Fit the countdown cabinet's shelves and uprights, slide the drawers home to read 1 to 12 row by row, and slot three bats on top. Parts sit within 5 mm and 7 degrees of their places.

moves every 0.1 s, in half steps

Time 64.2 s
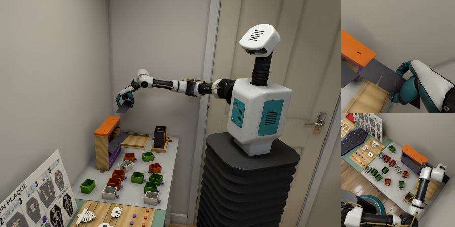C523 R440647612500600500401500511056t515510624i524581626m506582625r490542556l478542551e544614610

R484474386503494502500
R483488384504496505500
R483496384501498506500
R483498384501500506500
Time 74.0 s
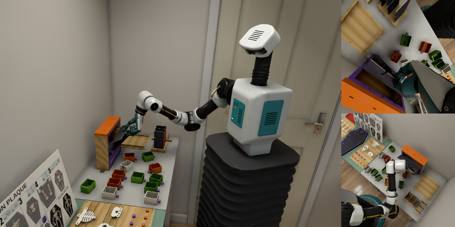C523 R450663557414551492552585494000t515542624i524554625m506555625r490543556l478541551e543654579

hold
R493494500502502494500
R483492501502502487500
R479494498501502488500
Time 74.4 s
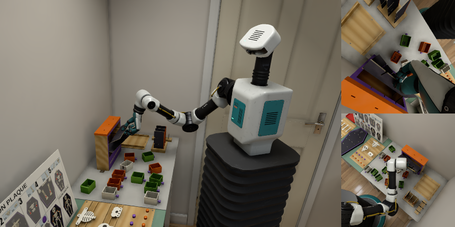C523 R448663557417556493556583494000t515542624i524554625m506555625r490543556l478541551e540654575

R485500497
R494504498
R498502499
R500502500
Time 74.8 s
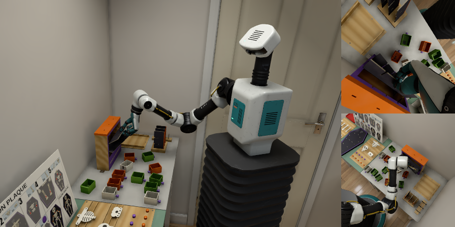C523 R446664557418557493557582493000t515541624i524555625m506555625r490543556l478541551e537654573

R498504499501500503500
R504508498503500514500
R509510497504500527500
R512514496504500534500
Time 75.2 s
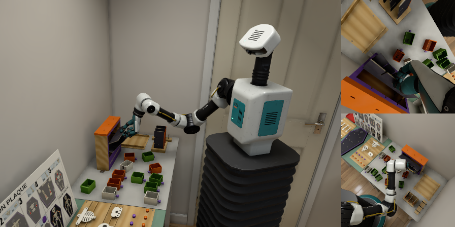C523 R446666557412547494548588495000t515541624i524555625m506555625r490543556l478541551e542656574

R509514497505500537500
R508516498505500537500
R507518497505500537500
R502520497505500537500
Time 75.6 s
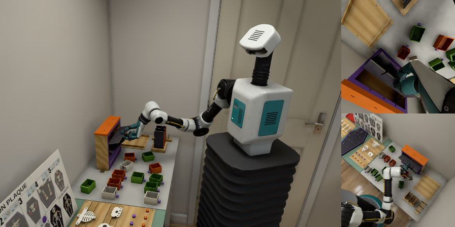C523 R447669557403525496525597497000t515541624i524554625m506555625r490543556l478541551e555660577

R501520496503500535500
R497516498503500528500
R496512499504500519500
R496506499502500511500
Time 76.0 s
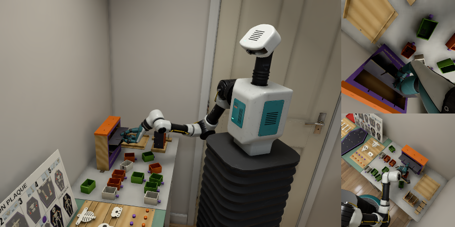C523 R446671557400508496508600499000t515541624i524554625m506555625r490543556l478541551e564664575

hold
hold
hold
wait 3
R498498499
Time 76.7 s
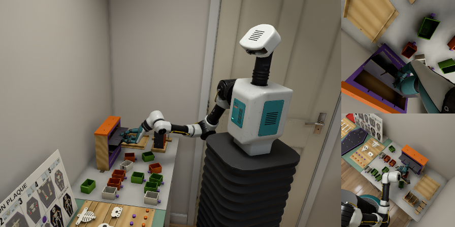C523 R446672557400507496507600499000t515541624i523554625m506555625r490543556l478541551e565665575

Rt501513495m500494498l500501500
hold
hold
R486496500
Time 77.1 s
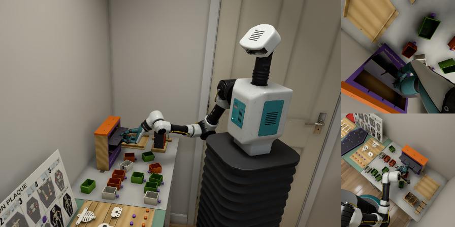C523 R445672557400507496507600499000t515541624i524554625m507555625r490543556l478542551e564665575

R468496501
R456496502501502498500
R455498503
R463496502
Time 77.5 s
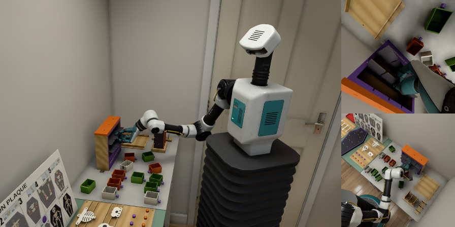C523 R437672558400507497508600499000t515541624i523554625m507555625r490543556l478542551e558664571

R473498501
R480498501
R484496502
hold
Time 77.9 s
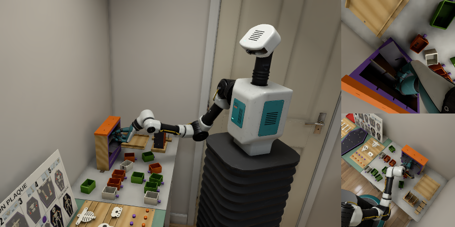C523 R433672558400508497508600499000t515541624i523554625m507555625r490543556l478542551e554664569

R497496498
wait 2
Rt501510497i499495498m499495498
Rt500503499i500498499m500498499
Rt500499500i500501500m500501500
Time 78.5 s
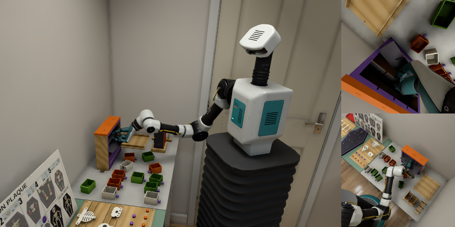C523 R433672558400508497508600499000t515541625i524554625m506555625r490543556l478542551e553664568

Rt500497500i500503500m500503500
Rt500495500i500505500m500505500
Rt500492500i500507500m500507500r500500503l501498502
Rt500494500i500504500m500508500r500499504l500499503
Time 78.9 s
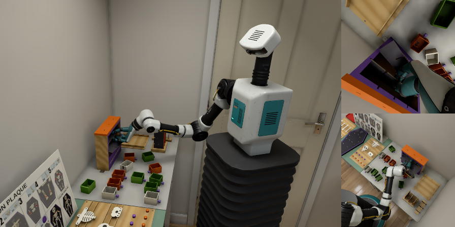C523 R432671558400507497507600499008t515536625i524559625m507558625r490543556l478541551e553664568

Rm500508500r500498507l501498506
R506502499m499507501r500499504l500499504
R527504496m499507501r500501504
R548504493497502501500m499507502r500500502l500500502
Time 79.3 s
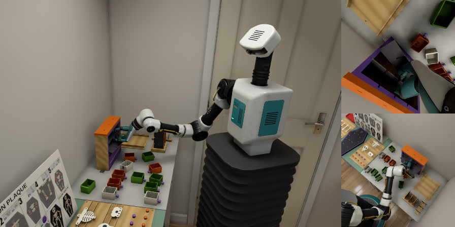C523 R433671558400507496507600499014t515532625i524561625m506561624r490541563l478539557e554664569

R560490492487512501500r500500502
R558472493474526502500
R535446494462538503500m501498500r500499501l501500501
R511438498453544505500m501495500r500499501l501500501
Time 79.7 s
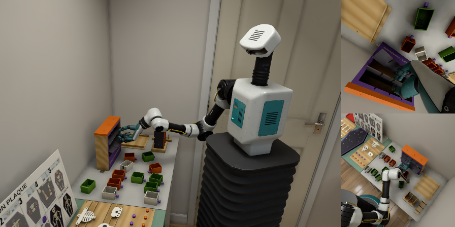C523 R444666558401507510505598483017t515532625i524561625m506567626r490541565l478539558e560665572

R497434501449548505500m501495499
R494438501448548506500m500497500r500500501l500500501
R496442499448548506500r500500501
R497448501450548507500m500499500
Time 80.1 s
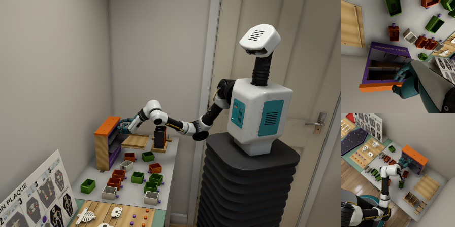C523 R443655560408512538491586451014t515532625i524561625m506562626r490541566l479539559e553663569

R497456501450548507500
R496462502448548509500
R495470504446546510500
R497474505447546511500
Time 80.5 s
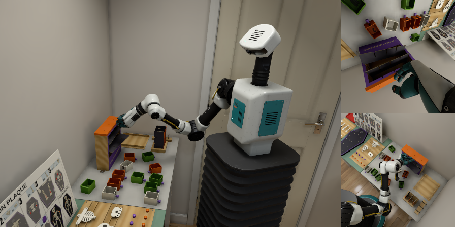C523 R443648561423526559468564430014t515532625i524561625m507561625r490540566l479539560e546662566

R497478505447546511500
R497480505446546512500
R496480507445544514500
R497480508445542514500
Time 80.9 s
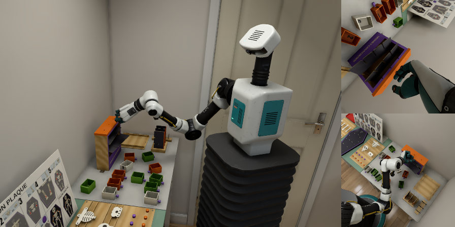C523 R442645563441545567441533426014t515532625i524561625m507561625r490540566l479539560e543660566

R497478508445542514500
R497480508445542514500
R498480511444540516500
R498482511444540516500
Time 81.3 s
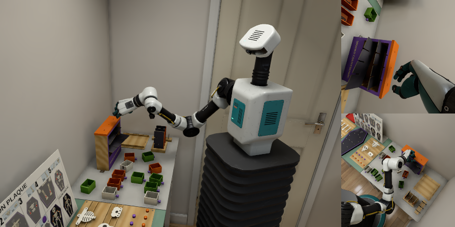C523 R442643565454565561420501439014t515532625i524561625m507561625r490540566l479539560e541657570

R499482512446538517500
R501482510447536515500
R501482510448534516500
R501482510448534516500
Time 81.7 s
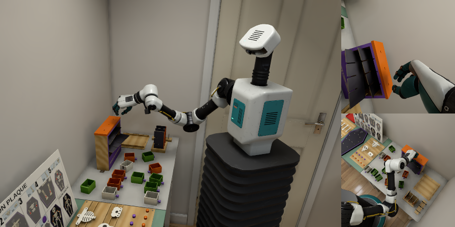C523 R441640567460580545410475466014t515532625i524561625m507561625r490540566l479539560e541654577

R501484510448532516500
R501484510448530516500
R501486510451528516500
R501486510451528516500
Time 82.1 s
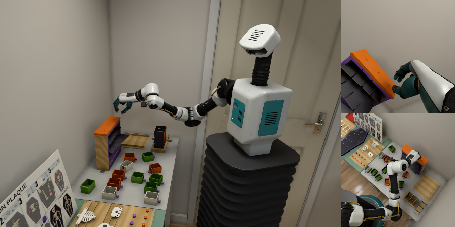C523 R441638568459588524409458497014t515532625i524561625m507561625r490540566l479539560e544649586

R503488509453526517500
R502488508454524515500
R503490507461520512500
R501490506470516509500
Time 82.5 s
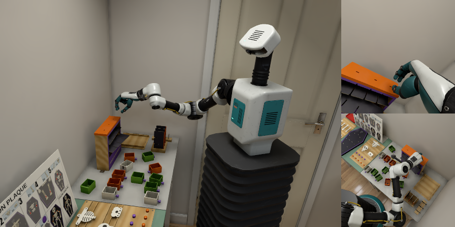C523 R441637570453588504415454525014t515532625i524561625m507561625r490540566l479539560e548643596

R502492501484510506500
hold
hold
hold
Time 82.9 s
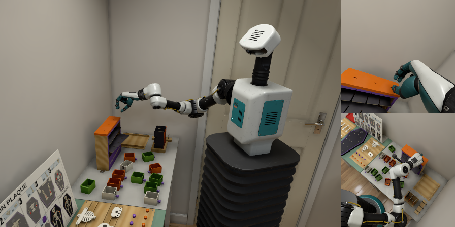C523 R441636570451587499417453532014t515532625i524561625m507561625r490540566l479539560e549641598

hold
B500502497
B501509488
B502519474
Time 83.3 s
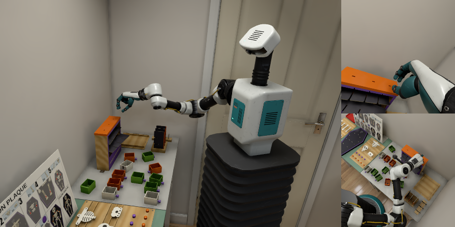C523 R443637572451587500418454534014t515532625i524561625m507561625r490540566l479539560e551641597

B503530460
B505540447
R502494489 B506548437
B507553429
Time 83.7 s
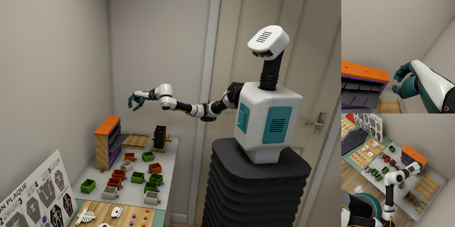C523 R460636577451587508424453546014t515532625i524561625m507561625r490540566l479539560e567642587

B508557424
B509560420
B509560420
B509557423
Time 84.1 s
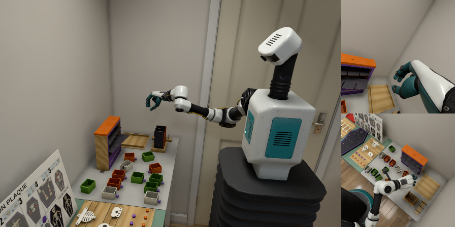C523 R484636582454587519437453562014t515532625i524561625m507561625r490540566l479539560e592641568

B508553429
B507548436
B505540446
B504530459
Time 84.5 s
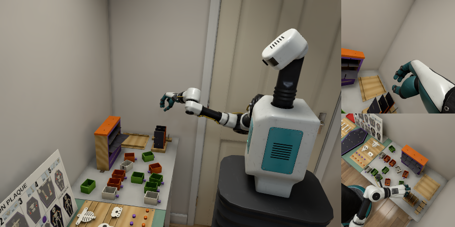C523 R503636582458587527448453572014t515532625i524561625m507561625r490540566l479539560e608641549

B502521472
B501510487
hold
hold
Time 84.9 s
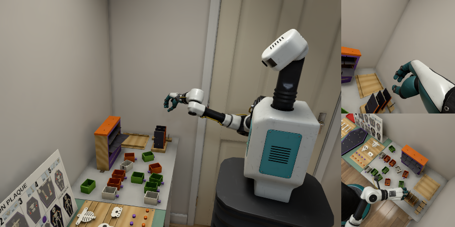C523 R507636583459587528451454574014t515532625i524561625m507561625r490540566l479539560e612641543

hold
hold
hold
hold
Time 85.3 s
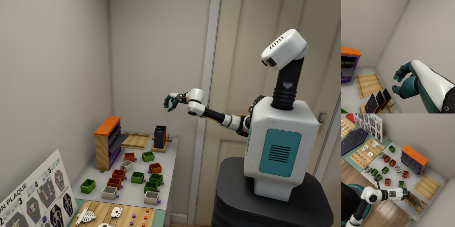C523 R507636582459587528451453573014t515532625i524561625m507561625r490540566l479539560e611641543

hold
hold
hold
R499504497e503502502
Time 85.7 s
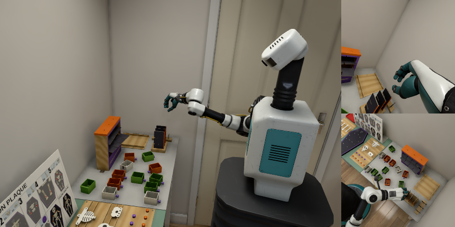C523 R507636583459587528451453574014t515532625i524561625m507561625r490540566l479539560e611641543

R498518496e504516505
R498538496e507530507
R498554496e509538508
R498556499e511538509
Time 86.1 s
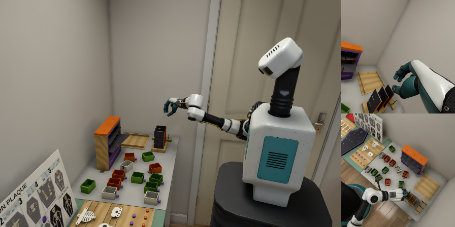C523 R507645582460587528451454574014t515532625i524561625m507561625r490540566l479539560e612647543

R499548497e511532512
R499542497e512526515
R498536496e512520518
R499534497e513512523
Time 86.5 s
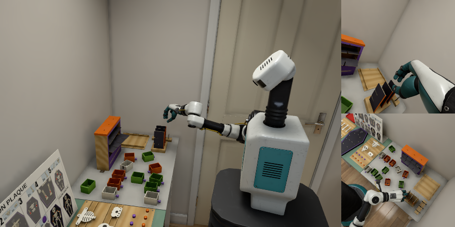C523 R507655582459587528451453573014t515532625i524561625m507561625r490540566l479539560e614654545

R499520497e516494530
R499502497e512484522
hold
hold
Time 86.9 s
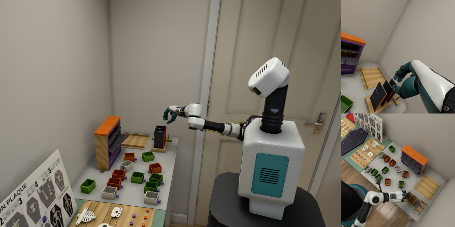C523 R507656583459587528451453573014t515532625i524561625m507561625r490540566l479539560e615653549

hold
hold
R501508498494506508500
R504516501489510517500
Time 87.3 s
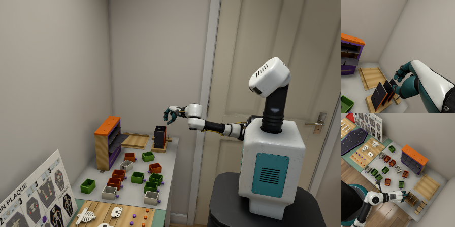C523 R507657582457586527454454576014t515532625i524561625m507561625r490540566l479539560e616653549

R508522503486514522500
R508524503486514522500
R507526500483516522500
R507528500481516526500
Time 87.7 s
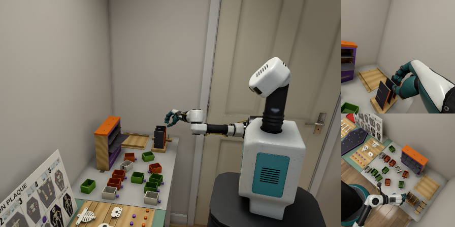C523 R509662583447582522469457585014t515532625i524561625m507561625r490540566l479539560e621650549

R509534504478518529500
R511540505475518534500
R516550505472520539500
R517560507467522543500
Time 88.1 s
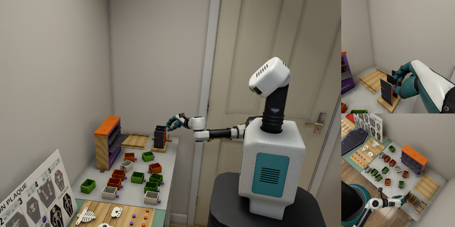C523 R511670584431571517490467594014t515532625i524561625m507561625r490540566l479539560e626649548

R517574507462522547500
R514582507462522547500
R510590507466518540500
R501590506470514531500
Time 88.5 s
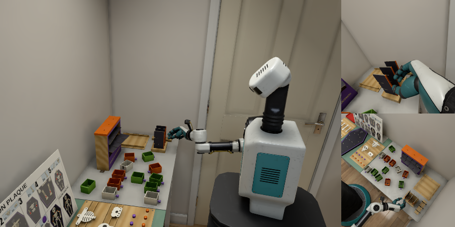C523 R513687586415552512509492599014t515532625i524561625m507561625r490540566l479539560e629663537

R488570504480508520500
R479542503489504509500
R482518502
hold
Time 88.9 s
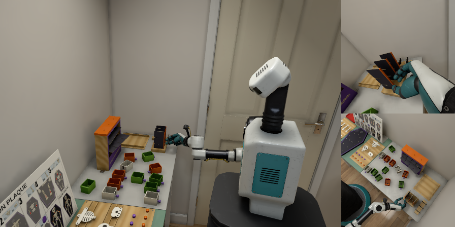C523 R509695587412547510512500599014t515532625i524561625m507561625r490540566l479539560e623674528

hold
hold
hold
hold
R486500500
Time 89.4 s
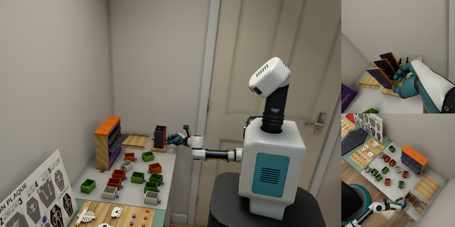C523 R509695587413547510512500599014t515532625i524561625m507561625r490540566l479539560e623674528

R470502502
R462502503
R465500503
R478500500
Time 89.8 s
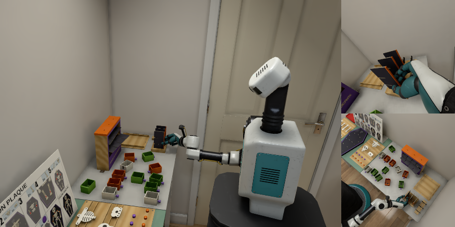C523 R503696588413547510512500599014t515532625i524561625m507561625r490540566l479539560e615679525

hold
hold
hold
Rt500506500i500496500m500495500
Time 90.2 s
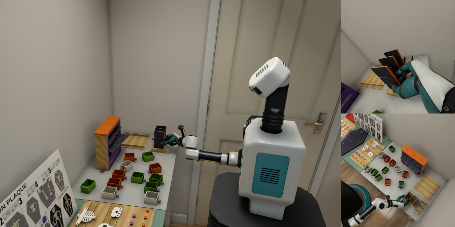C523 R502696588413547510512500599014t515532625i524561625m507561625r490540566l479539560e614680524

hold
Ri500495500m500495500
Rt500505500i500495500m500495500
Rt500505500i500495500m500495500
